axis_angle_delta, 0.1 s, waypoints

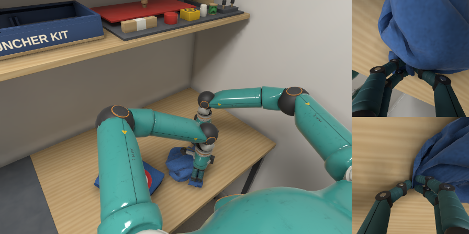R 571 -102 20, 0 1 -100, -43 90 1, 5, tips 0 -5 147, 12 19 146, -12 16 147. L 401 -28 22, 1 1 -100, 77 -64 0, 5, tips 0 14 146, 12 -13 147, -12 -5 147. Base. Camera -33 230 738, 72 -25 -65, -30 -95 3

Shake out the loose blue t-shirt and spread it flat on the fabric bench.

right position: 0.1 -0.3 -0.8; rotation: -0.99 0.07 -0.11 0.7; gripper: 0.0; thumb: 0.0 2.6 -1.7; index: 0.0 -2.1 -0.8; middle: 0.0 -2.2 -1.0
left position: 0.1 0.1 -0.3; rotation: -0.12 0.32 -0.94 0.4; gripper: 0.0; thumb: 0.0 -0.5 -0.2; index: 0.0 0.4 -0.1; middle: 0.0 0.4 -0.1
base: 0.0 0.0 0.0
